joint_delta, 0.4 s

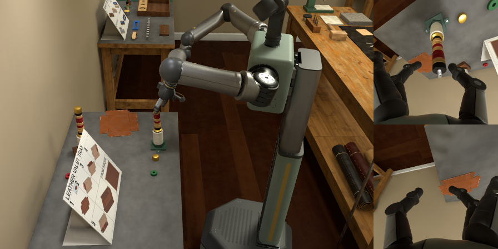R joints 101 55 -119 109 -52 -18 44, 588 -288 183, 41 4 -91, -9 100 0, 53, tips 0 -36 145, 23 103 129, 0 35 146, -23 101 131. L joints 104 18 -108 109 -69 -11 76, 537 22 246, 34 -7 -94, 25 97 1, 56, tips 0 36 145, 23 -100 131, 0 -38 146, -23 -101 131. Torso joints 811. Base. Camera 115 1545 1291, 15 -80 -59, -98 -21 4

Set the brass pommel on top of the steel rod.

R499499500498501501499501t500500500i500500500m500500500r500503498 L489551493571505494450502t500502500i500498498m500500500r500498499 B500500500
